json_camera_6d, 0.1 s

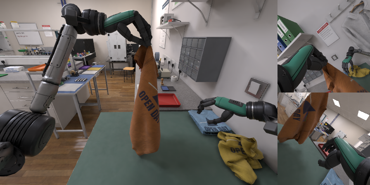R 285 101 478, -35 60 72, -58 -74 34, 40, tips 14 19 124, 21 74 125, 4 74 125, -12 75 121, -28 77 110. L 25 -160 360, 72 60 35, -70 65 29, 0, tips 14 -44 123, 21 -50 125, 3 -52 126, -13 -47 122, -27 -49 110. Base. Head 0 24. Camera 1422, 0 -89 -45
{"right": {"position": [0.285, 0.101, 0.478], "rotation": [-0.737, 0.297, -0.607, -0.578, -0.742, 0.340], "gripper": 0.040, "thumb": [0.014, 0.019, 0.124], "index": [0.021, 0.074, 0.125], "middle": [0.004, 0.074, 0.125], "ring": [-0.012, 0.075, 0.121], "little": [-0.028, 0.077, 0.110]}, "left": {"position": [0.025, -0.160, 0.360], "rotation": [0.054, 0.457, -0.888, -0.697, 0.654, 0.294], "gripper": 0.000, "thumb": [0.014, -0.044, 0.123], "index": [0.021, -0.050, 0.125], "middle": [0.003, -0.052, 0.126], "ring": [-0.013, -0.047, 0.122], "little": [-0.027, -0.049, 0.110]}, "base": [0.000, 0.000, 0.000], "head": [-0.001, 0.420]}

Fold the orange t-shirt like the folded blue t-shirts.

{"right": {"position": [0.279, 0.100, 0.480], "rotation": [-0.682, 0.316, -0.660, -0.612, -0.740, 0.278], "gripper": 0.040, "thumb": [0.015, 0.019, 0.124], "index": [0.021, 0.074, 0.125], "middle": [0.004, 0.075, 0.125], "ring": [-0.012, 0.075, 0.121], "little": [-0.028, 0.077, 0.110]}, "left": {"position": [0.032, -0.156, 0.350], "rotation": [-0.050, 0.457, -0.888, -0.709, 0.610, 0.354], "gripper": 0.000, "thumb": [0.019, -0.073, 0.108], "index": [0.019, -0.033, 0.117], "middle": [0.005, -0.041, 0.120], "ring": [-0.013, -0.047, 0.122], "little": [-0.027, -0.049, 0.110]}, "base": [0.000, 0.000, 0.000], "head": [-0.001, 0.420]}
